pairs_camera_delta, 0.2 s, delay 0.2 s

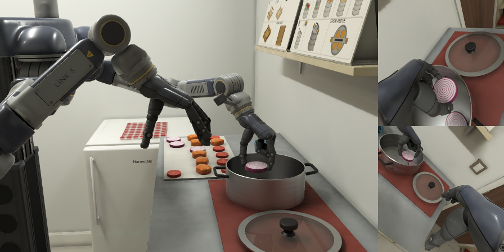R -29 28 769, 2 97 25, 98 -8 20, 96, tips 15 -12 123, 21 106 124, 4 106 125, -13 107 122, -28 104 102. L 187 103 1055, -7 99 10, -84 -12 52, 39, tips 15 -10 124, 15 -83 125, 6 -44 67, -10 -41 60, -21 -40 55. Base. Camera 490, -2 -97 -25

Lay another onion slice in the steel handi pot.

R: position x=+0 y=+0 z=+0 thumb thumb_x=+0 thumb_y=+0 thumb_z=+0 | L: position x=-3 y=+70 z=+9 rotation rx=-0.1 ry=+0.0 rz=+0.0 grip=-15 thumb thumb_x=+0 thumb_y=-5 thumb_z=+0 index index_x=+0 index_y=+5 index_z=+0 middle middle_x=+0 middle_y=+0 middle_z=+0 ring ring_x=+0 ring_y=+0 ring_z=+0 little little_x=+0 little_y=+0 little_z=+0 | base forward=+0 left=+0 turn_left=+0.0
